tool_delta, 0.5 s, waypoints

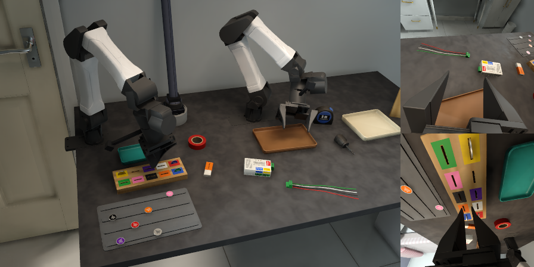R -122 789 878, 29 95 9, -34 2 94, 18. L 338 735 1009, -15 56 -82, -99 -2 17, 75. Camera 853, 2 61 79, 100 -3 0

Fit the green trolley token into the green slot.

R436486535501497499500
